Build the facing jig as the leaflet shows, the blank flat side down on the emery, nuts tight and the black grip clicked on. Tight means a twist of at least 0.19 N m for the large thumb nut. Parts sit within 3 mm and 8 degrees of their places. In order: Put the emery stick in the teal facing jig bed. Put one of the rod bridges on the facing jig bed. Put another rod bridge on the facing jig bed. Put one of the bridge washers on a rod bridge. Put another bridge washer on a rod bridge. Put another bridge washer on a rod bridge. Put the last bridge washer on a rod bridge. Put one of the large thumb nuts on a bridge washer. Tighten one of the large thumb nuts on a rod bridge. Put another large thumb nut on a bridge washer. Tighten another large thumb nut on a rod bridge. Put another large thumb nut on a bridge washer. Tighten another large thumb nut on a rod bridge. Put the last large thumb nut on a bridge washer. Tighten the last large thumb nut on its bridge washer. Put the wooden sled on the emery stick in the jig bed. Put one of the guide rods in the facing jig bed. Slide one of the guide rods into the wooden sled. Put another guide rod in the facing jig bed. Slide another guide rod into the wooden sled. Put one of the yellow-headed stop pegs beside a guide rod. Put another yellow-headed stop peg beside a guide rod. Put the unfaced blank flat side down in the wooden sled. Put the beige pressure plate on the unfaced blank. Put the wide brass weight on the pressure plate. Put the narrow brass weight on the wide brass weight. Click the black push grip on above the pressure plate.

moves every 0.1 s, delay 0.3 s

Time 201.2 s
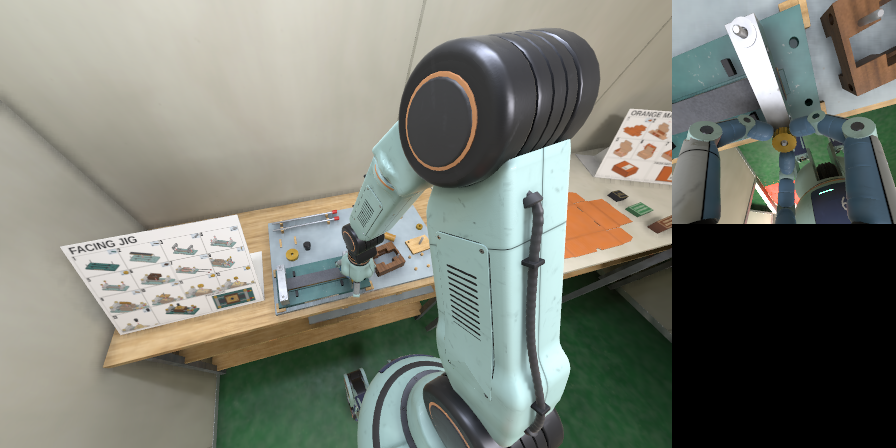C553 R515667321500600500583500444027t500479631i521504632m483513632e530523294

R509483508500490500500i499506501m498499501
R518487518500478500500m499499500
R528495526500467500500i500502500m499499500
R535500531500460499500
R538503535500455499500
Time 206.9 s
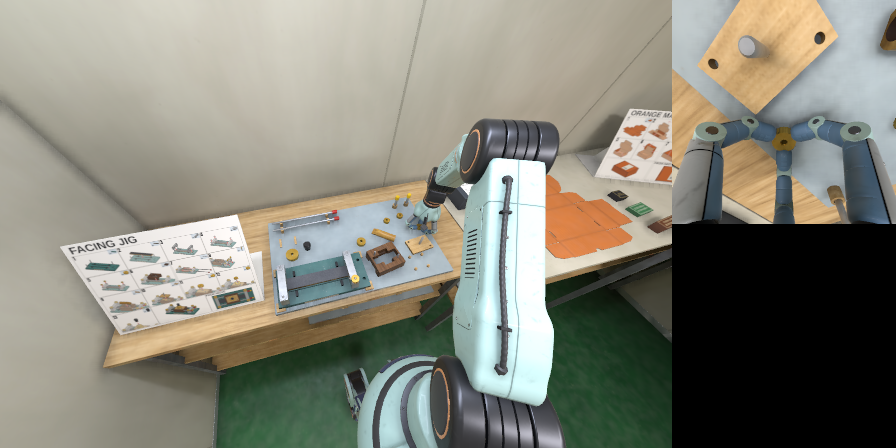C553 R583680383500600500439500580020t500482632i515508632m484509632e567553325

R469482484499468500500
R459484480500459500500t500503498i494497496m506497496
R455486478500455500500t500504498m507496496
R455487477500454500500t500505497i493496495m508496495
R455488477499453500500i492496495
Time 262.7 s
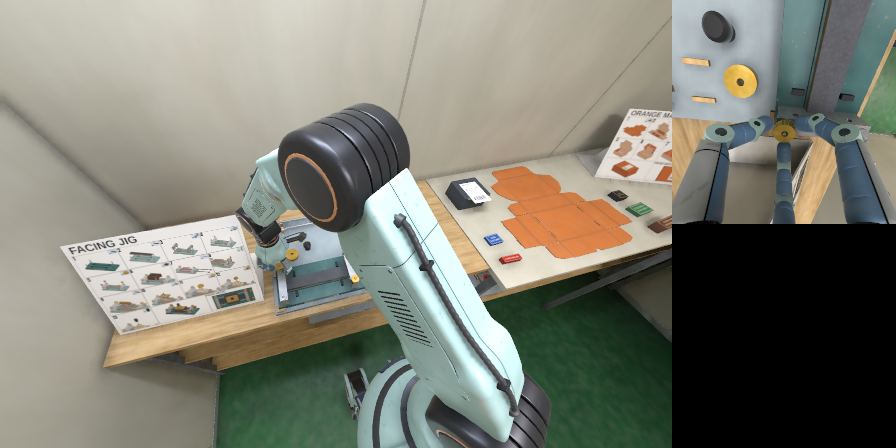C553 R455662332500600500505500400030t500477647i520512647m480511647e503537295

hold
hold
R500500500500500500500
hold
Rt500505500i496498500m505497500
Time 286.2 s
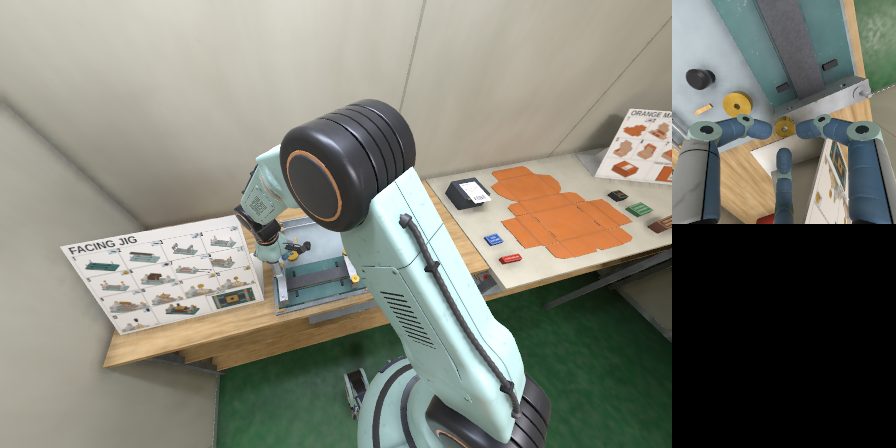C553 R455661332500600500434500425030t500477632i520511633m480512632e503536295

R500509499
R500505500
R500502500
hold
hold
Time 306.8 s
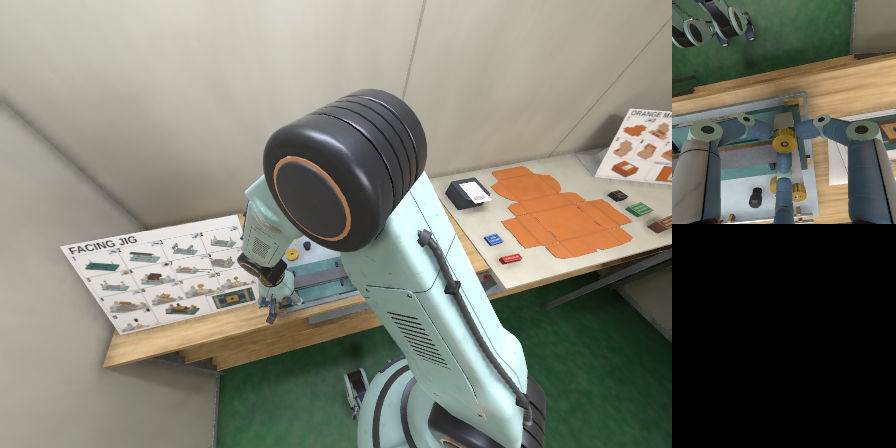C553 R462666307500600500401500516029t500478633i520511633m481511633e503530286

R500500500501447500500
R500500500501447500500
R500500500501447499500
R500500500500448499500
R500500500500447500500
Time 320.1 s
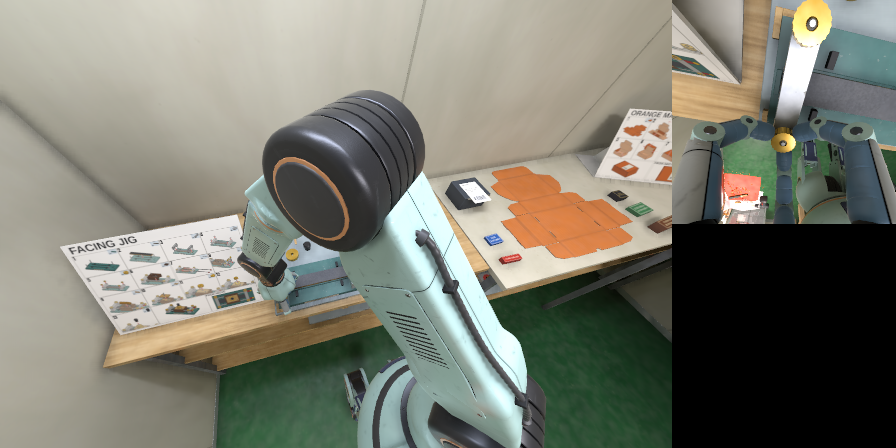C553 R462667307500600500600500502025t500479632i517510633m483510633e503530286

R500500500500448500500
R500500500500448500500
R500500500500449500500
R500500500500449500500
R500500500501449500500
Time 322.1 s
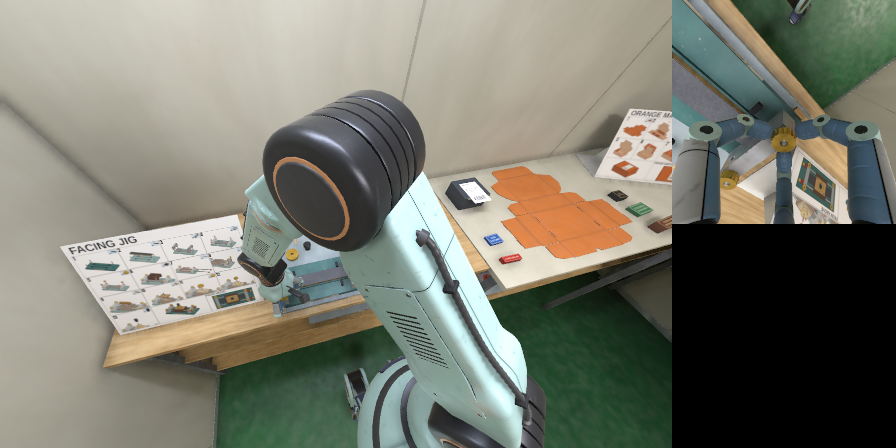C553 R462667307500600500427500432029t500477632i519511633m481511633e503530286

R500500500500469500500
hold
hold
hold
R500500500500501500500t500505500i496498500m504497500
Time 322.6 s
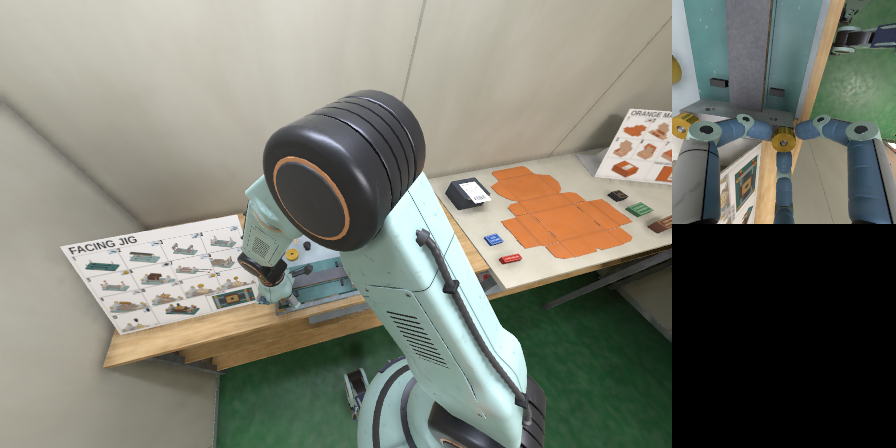C553 R462667307500600500493500400029t500477632i519511633m481511633e503530286

R500500500500502500500
R500500500500503500500t500505500i496498500m504498500
R500500500500508500500t500504501i500500499m505498500
R500500500500525500500t500501499i496498497m504498497
R500500500500543500500t500506495i489494492m510494492
R501500500500552500500t500510492i483491488m515490487
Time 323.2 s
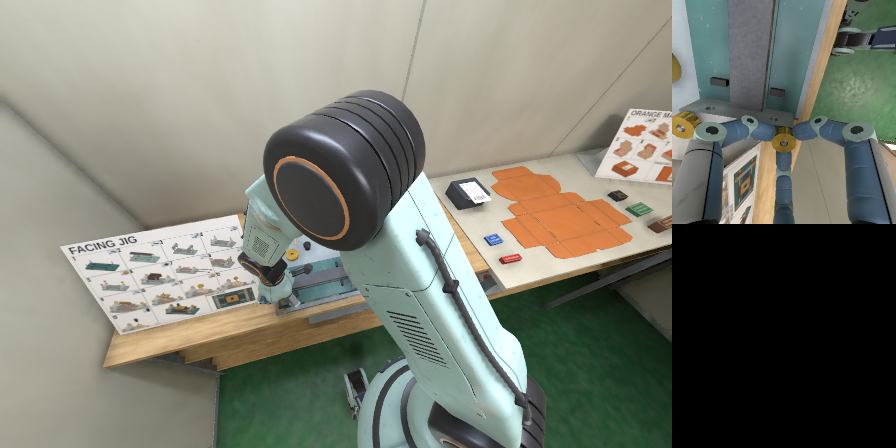C553 R462667307500600500486500401021t500482633i517509633m484509633e503530286

R501500500500554500500t500511492i483491488m516489487
R500499500499554500500
R500499500499554500500
R501499500500554500500i485491489m515490488
R501499500500553500500
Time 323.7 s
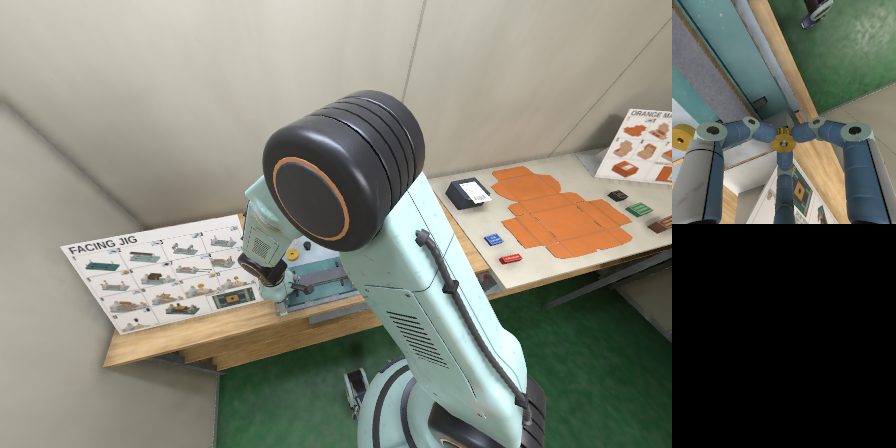C553 R462667307500600500418500443018t500483631i514509631m486509632e503530286

R501499500499553500500
R501499500499555500500
R501499500500555500500
R501499500500553500500
R500499500500554501500m514489488
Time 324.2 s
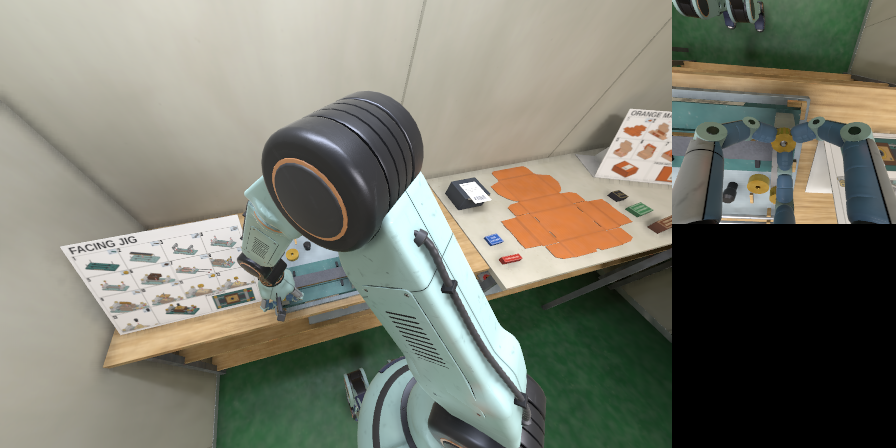C553 R462667307500600500413501549018t500483631i515508631m486509631e503531286

R500499499500554501500
R500499499500554500500
R500499500500551500500
R500499500500537500500
R500499499500523500500t500509494i486493491m511489490
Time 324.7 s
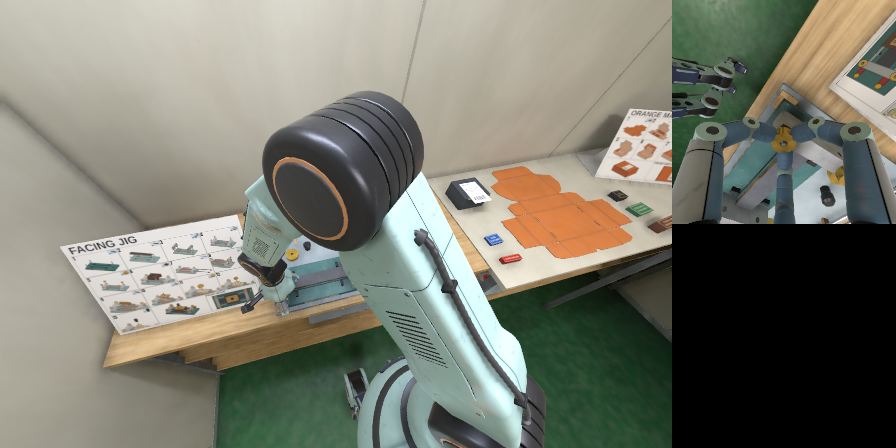C553 R462667307500600500486500599018t500483631i515508631m486509631e503531286

R500499499500516500500t500507495i488495493m509490492
R500499500500515500500t500509495i486494492m510488491
R500499500500515500500t500510493i484493489m512487489
R499499499500514500500t500511493
R499499499500514500500
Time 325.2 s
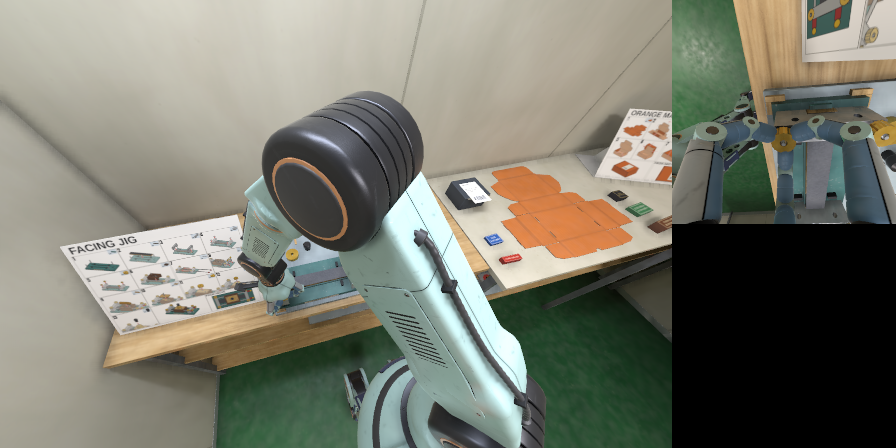C553 R462667307500600500540500592018t500482631i516507632m487509631e503531286

R499499500500515500500i483494489
R499499500500515500500
R499499500500515500500
R499499500500515500500m511485488
R499499500500515500500
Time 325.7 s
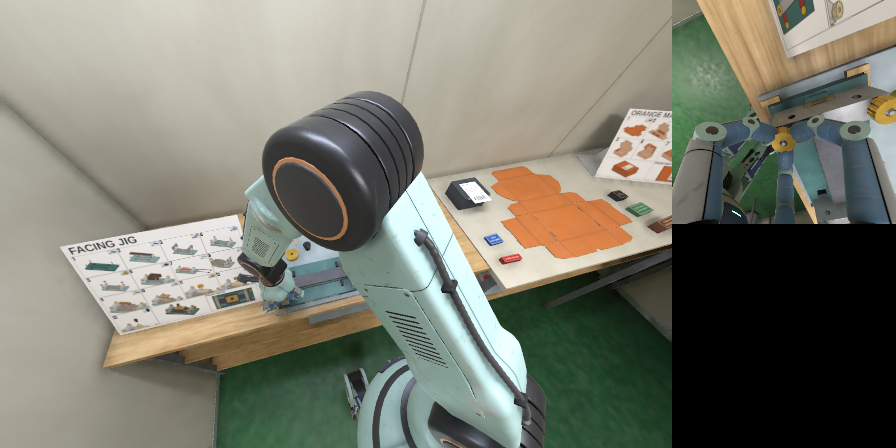C553 R462667307500600500563500578018t500483631i515507631m487510631e503531286

R499499500500515500500
R499499500500515500500
R499499500500515500500
R499499500500515500500
R499499500500515500500t500511492i482496489m510483488
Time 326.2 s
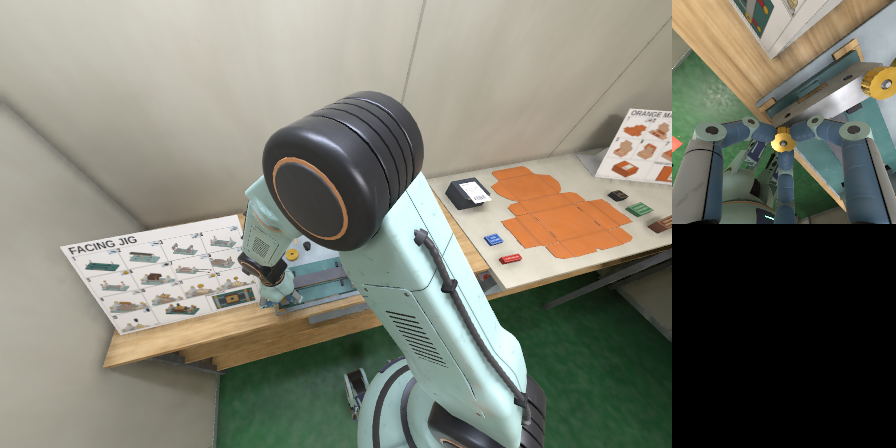C553 R462667307500600500583500556018t500482631i516506631m487510631e503531286

R500499501500515500500m511487490
R500499501500515500500
R500499501500514500500
R500499501500509500500i481498489m513489489
hold
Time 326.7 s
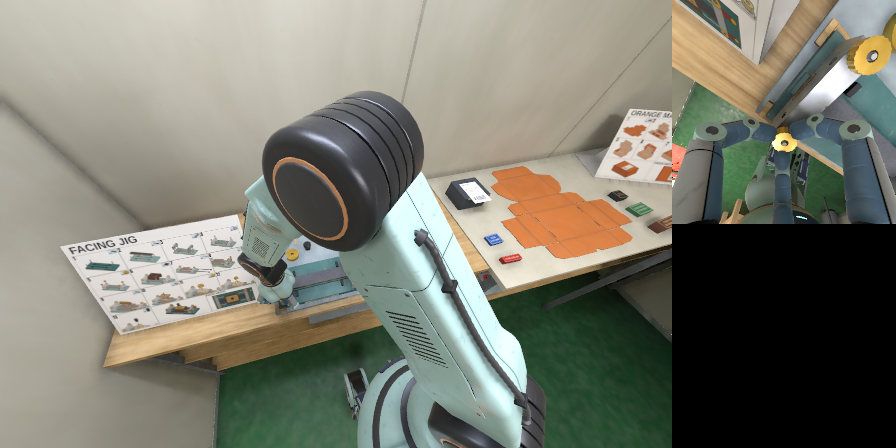C553 R462667307500600500594500534018t500483631i516505632m485506631e503531286

hold
hold
Ri481500490
hold
R501498500
Ri481501489
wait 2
R500498500500507500500
R500499500500514500500
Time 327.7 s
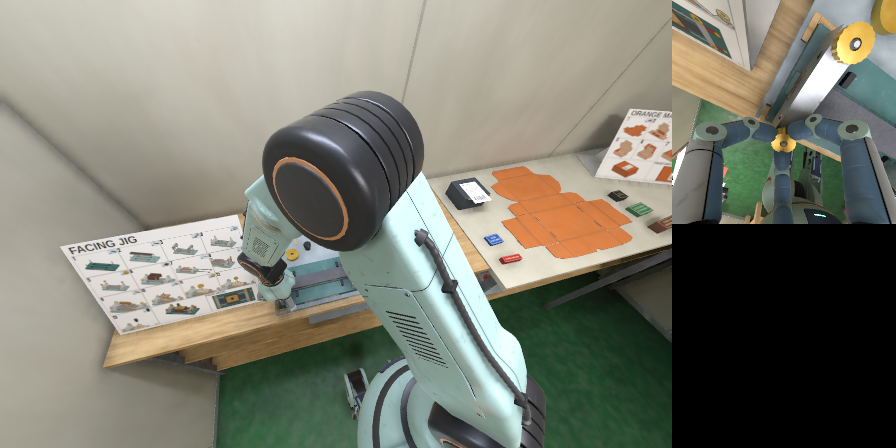C553 R462667307500600500597500524018t500483631i515505632m484506632e503531286

R500499500500516501500
R500498500500515501500i481502489
R500498500500510500500
hold
hold
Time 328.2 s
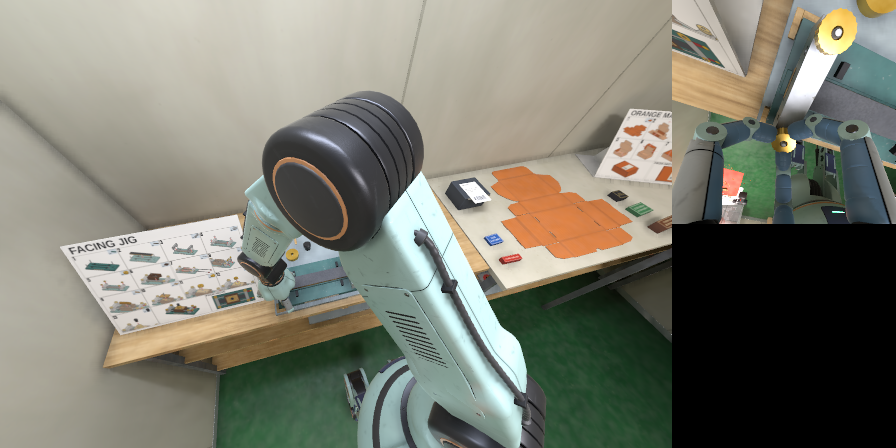C553 R462667307500600500600500502018t500483631i516504632m485508632e503531286

Ri480503489m513486488
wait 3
Ri480504489m513485488
hold
hold
R500498499500506500500
R500498499500510500500
R500498500500512501500i479505489m512485488
R500498500500512501500
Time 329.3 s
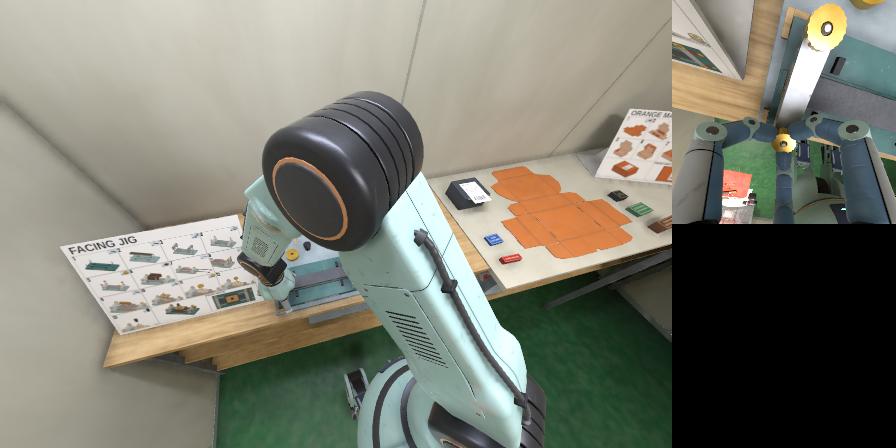C553 R462667307501600500600499499018t500483631i516505632m485508632e503531286

R500498500501508500500
hold
R500498499500502500500
hold
hold
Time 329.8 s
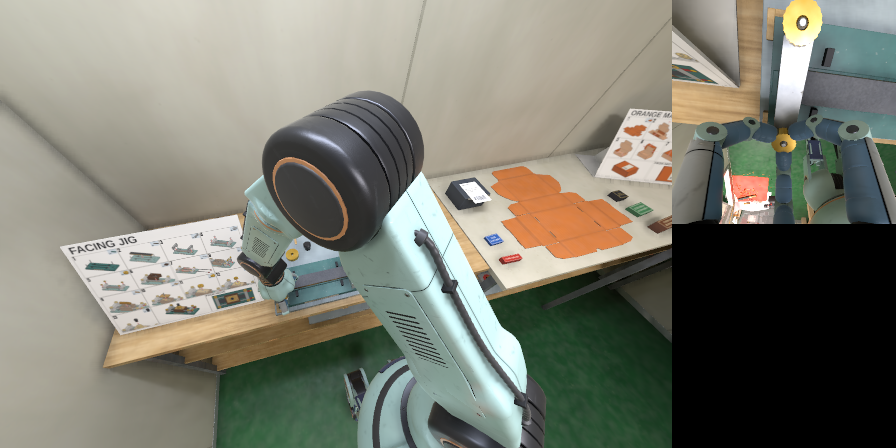C553 R462667307500600500599500485018t500483631i515505632m485508632e503531286

Rt500508494i484501491m511491491
Rt500503498i495500498m504495498
Rt500499500i501501500m499500500
Rt500497500i502502500m497501500
Rt500496500i502503500m496501500
hold
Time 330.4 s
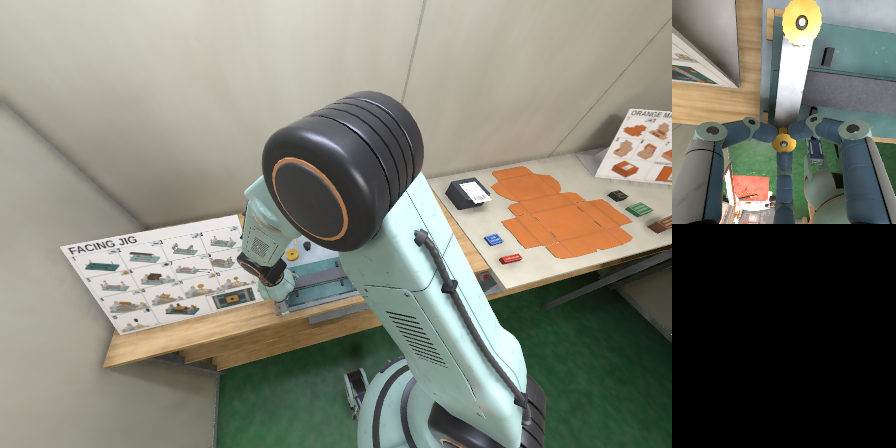C553 R461666307500600500599500484021t500482632i518505632m484510633e503530286

hold
hold
R500499500
R500496500
R500492500
R500485500
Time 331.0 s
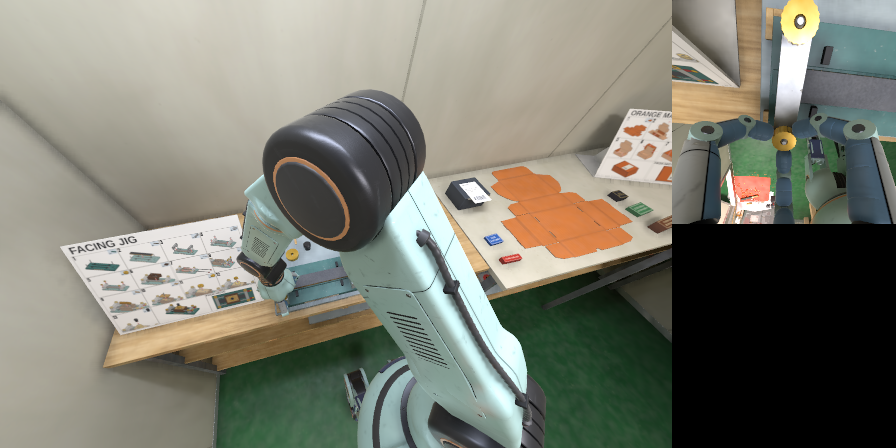C553 R462666307500600500599500483027t500479632i519507632m481511633e503530286

R500480500i501502500
R500483500t500499501i501503500
R500489500
R500495500i500502500
hold
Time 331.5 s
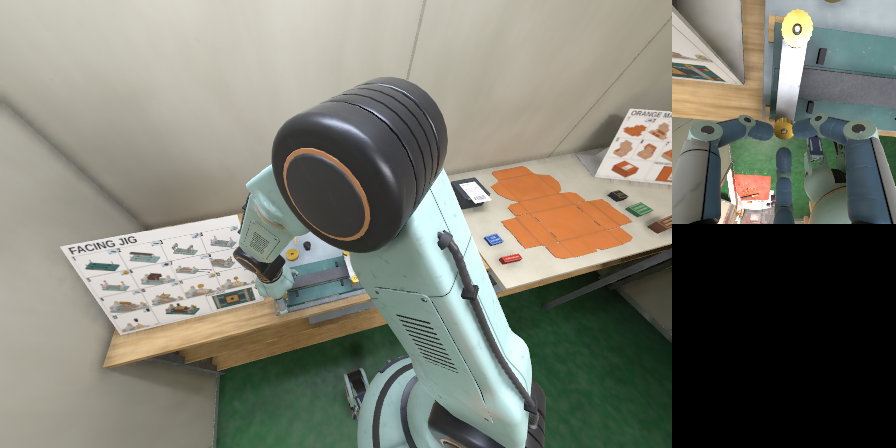C553 R462659307500600500599500483027t500479632i519508632m481511633e507526283

hold
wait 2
R500501501
hold
R500501500
hold
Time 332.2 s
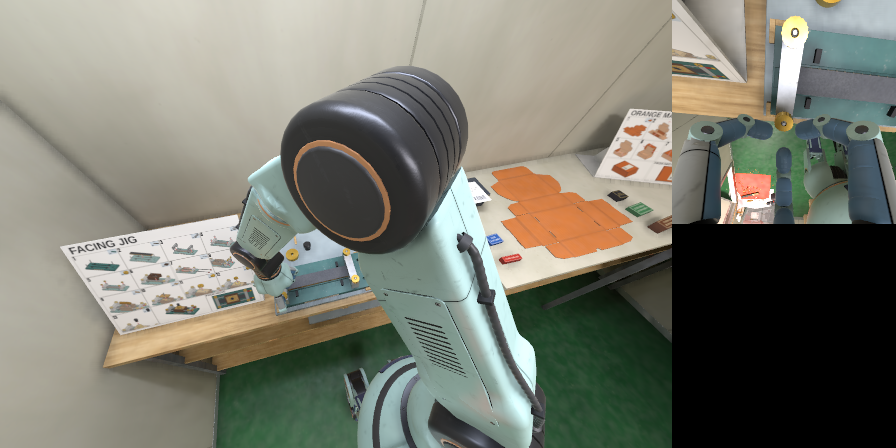C553 R462657307500600500599500483029t500478633i520511633m481511633e508525283

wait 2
Rt500497502i502502502m498502502
Rt500485511i513508511m487508511
Rt500467516i532518516m468519516
Rt500455512i544525512m455526512
Rt500457503i539522503m461522503
Rt500471498i524514498
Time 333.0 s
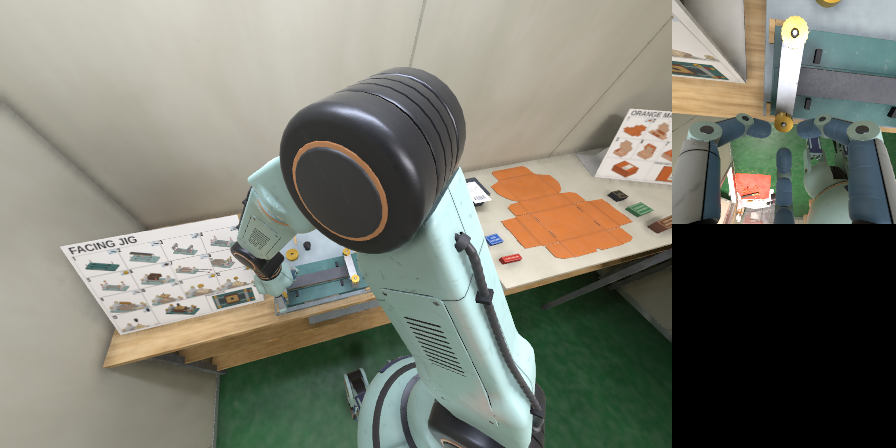C553 R462658307500600500599500483045t500469640i526515639m474515639e508526283

hold
Ri503502499
Rm498501500
R503500502500499500500t500513500i489494500m510494500
R509499504500498500500
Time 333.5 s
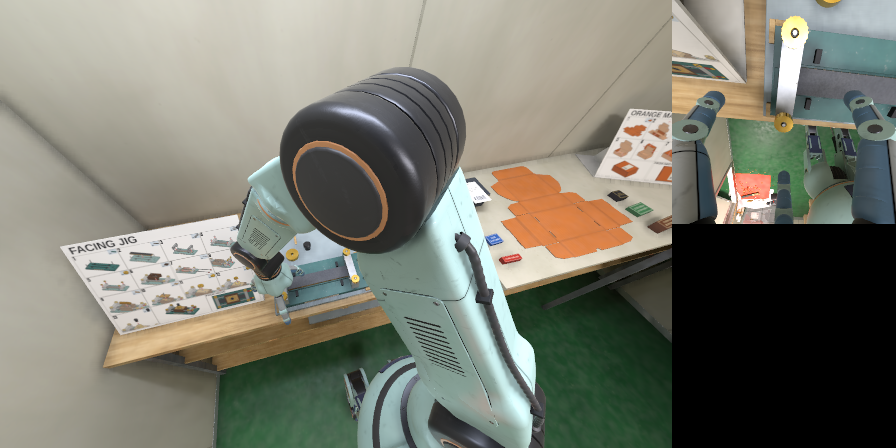C553 R462658307500600500599500483142t500418647i571541647m430540647e508526283

R519499509500496500500t500512500i491495500m510495500
R532498515500493500500t500499500i499499500m501500500
R541497518500492500500t500506502i489494502m511494502
R545496521500491500500t500499500i498499500m502499500
R547497522500490500500t500501499m501499499
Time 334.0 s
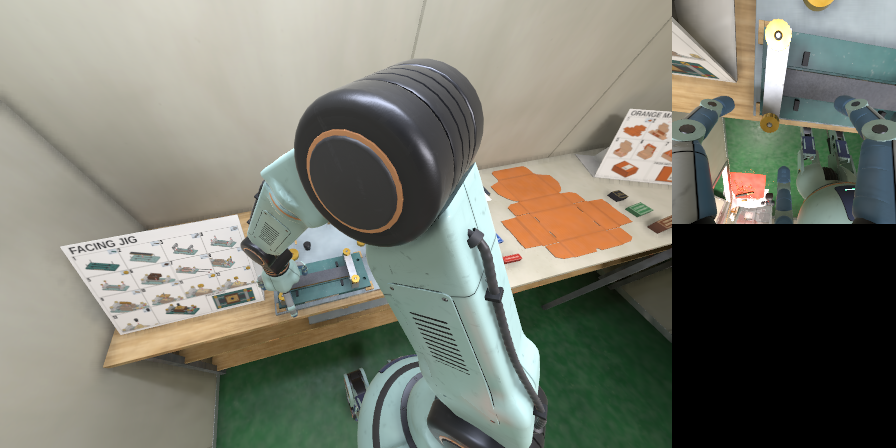C553 R470657311500600500599500490123t500431647i560535647m440535647e512524284

R547497521501490499500t500500499i500500499m500500499
R548497521501491499500t500511500i486492500m514492500
R547499521500491499500t500505500i495497500m505497500
R547500522500490499500t500498499i504502499m496502499
R548502522501490499500
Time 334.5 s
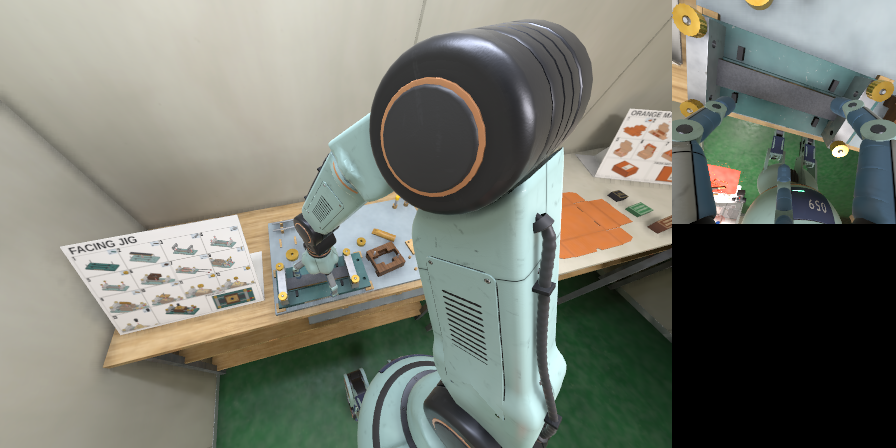C553 R495655323499600500600501507110t500435647i554531648m446531647e526520287

R547504522501490499500i507504499
R547505522500490499500t500499500m497502500
R546506521500491499500
R547508521501491499500
R543511519501491499500
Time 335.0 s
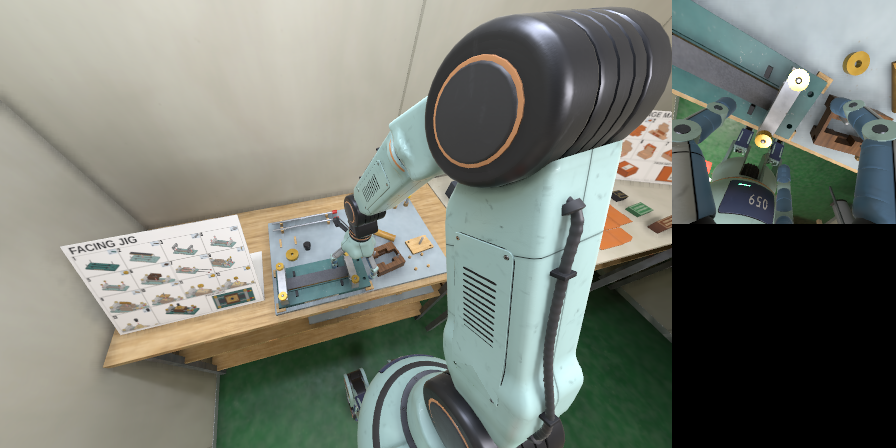C553 R521657335499600500597501526117t500433646i557533647m443533647e536520292

R538515517500492499500
R528515514500494499500
R515512508
R506507503501499499500
R502503500501499499500
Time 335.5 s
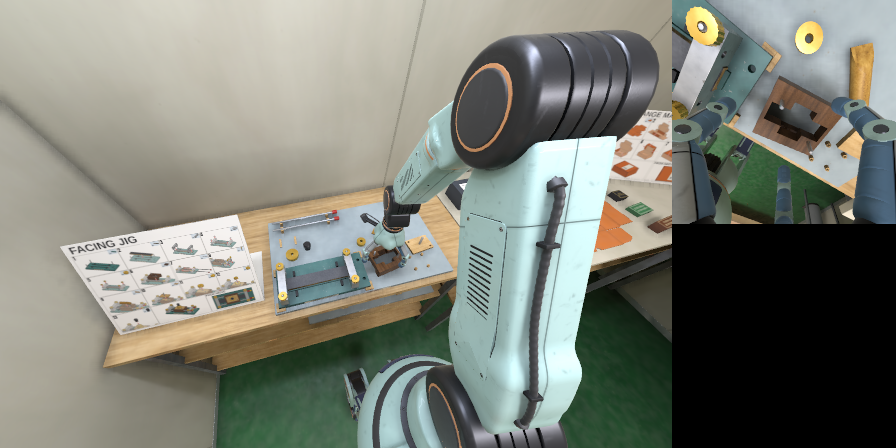C553 R543664345499600499592501540118t500433646i558533647m442533647e545525301

R501502500
hold
R500500500
hold
hold
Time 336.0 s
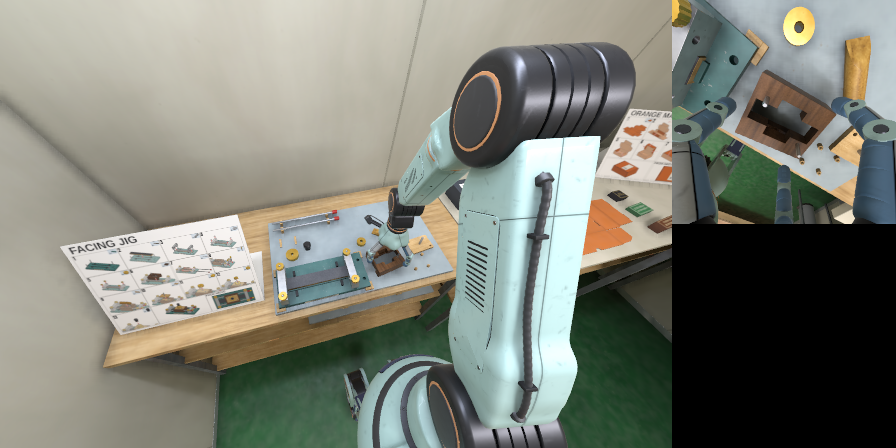C553 R544665345500600500591500541118t500433646i558533647m442533647e546526303

hold
R500502500
R500506500
R500511500
R500513500500499500500
R500511500
R500508500
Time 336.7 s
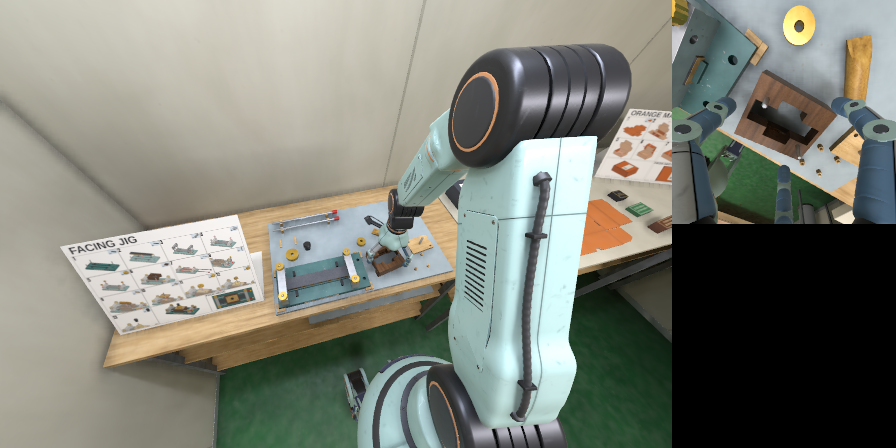C553 R544667345500600500591500541118t500433646i558533647m442533647e545528305

R500504500
hold
hold
Rt500507500i496498500m504498500
hold
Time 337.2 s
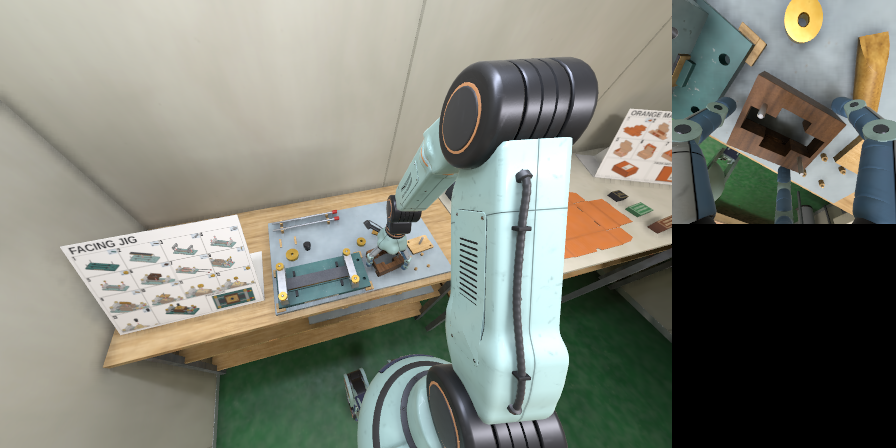C553 R544672345500600500591500542118t500433646i558533647m442533647e545530308

Ri496498500m504498500
Ri496498500m504498500
Ri496497500m504498500
Rt500501500i496497500m504497500
Rt500502500i499500500m504497500
Rt500503500i500501500m499500500
Rt500501500i497499500m502499500
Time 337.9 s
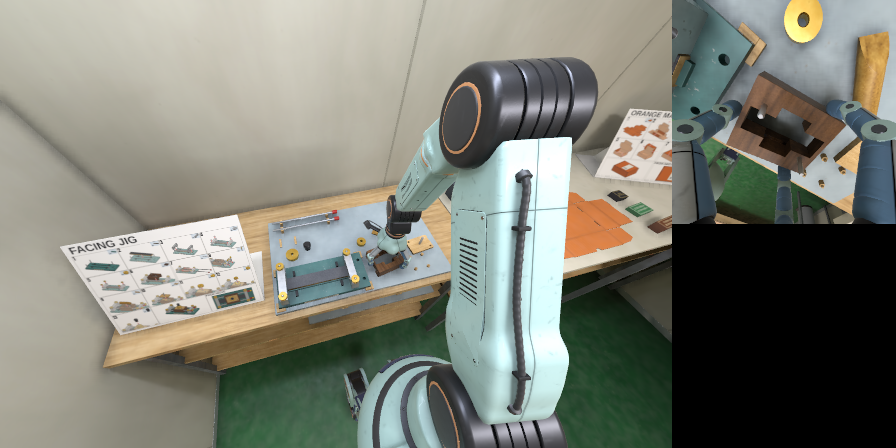C553 R544671345500600500591500542104t500441646i553530646m449529647e545530308

Rt500505500i490495500m508496500
Rt500509501i484491500m515492500
Rt500511500i483490499m517491499
hold
R499496500i484493500m516493500
R497491500
R491481497500501500500
R484471494500502500500
R476465492500502500500i483494499m517494499
R469465490500503500500
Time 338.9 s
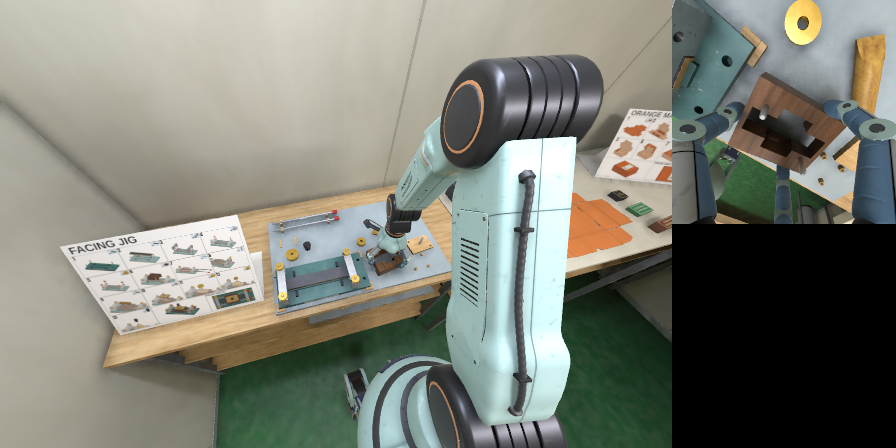C553 R542667345500600500591500541098t500444647i551527647m450527647e545527304

R464472489499503500500
R460480487499504501500
R455489486500504501500
R452496485500504501500
R451500484499504501500i482495499m517495499
